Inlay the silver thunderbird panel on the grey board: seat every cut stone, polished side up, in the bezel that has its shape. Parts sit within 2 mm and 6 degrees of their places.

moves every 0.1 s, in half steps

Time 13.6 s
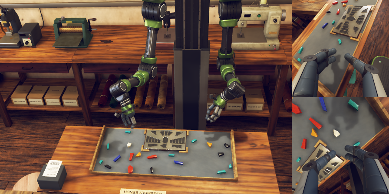C538 R452837623500600500436500577022t500480646i512519646m488519646e481801711 L568841635441569457472532590021t500519645i512481647m488481647e606807729

L501498504
hold
hold
hold
R502498502
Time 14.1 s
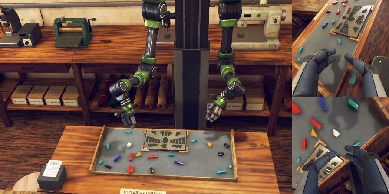C538 R452837623500600499436500577022t500480646i512519646m488519646e481801711 L568841635441568457472533590021t500519645i512481647m488481647e606807729

B505494501
B514483502
B523471504
B530463506
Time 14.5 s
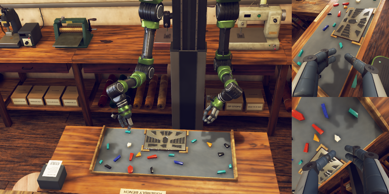C538 R446836618499600499435500576022t500480646i512519646m488519646e474801706 L561841630441568456471533590021t500519645i512481647m488481647e599807725

B535457506
B537454506
B536456506
B532462506
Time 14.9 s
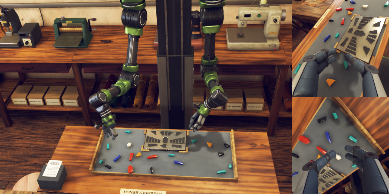C538 R424837601500600500434500575022t500480646i512519646m488519646e454801692 L540842616443569456470532590021t500519645i512481647m488481647e578807712

B525470505
B516480503
B506491501
hold
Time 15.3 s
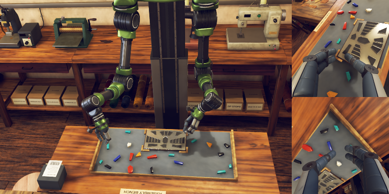C538 R418837595500600500433500574022t500480646i512519646m488519646e444802685 L533841611443569455469532589021t500519645i512481647m488481647e568807707

hold
R503496504
hold
hold
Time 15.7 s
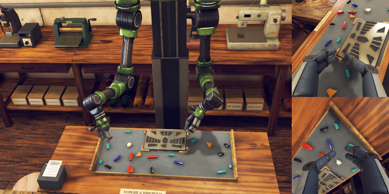C538 R419836596500600499433500574022t500480646i512519646m488519646e444801685 L535841612443568455469532589021t500519645i512481647m488481647e569807707

hold
hold
hold
hold
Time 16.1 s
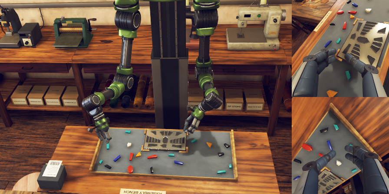C538 R418837596500600499433500574022t500480646i512519646m488519646e444801685 L534841611443569455469533589021t500519645i512481647m488481647e568807707

hold
hold
hold
hold
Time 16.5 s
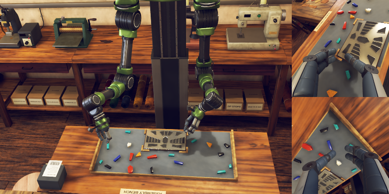C538 R419837596500600500433500574022t500480646i512519646m488519646e444801685 L534841611443569455469532589021t500519645i512481647m488481647e568807707

R510504498495492515500t500502499
R523512494486482533500t500504499i500498500m500498500
R541534488474468558500t500502499i500499500m500499500
R554554484463456576500t500503499i500498499m500498499
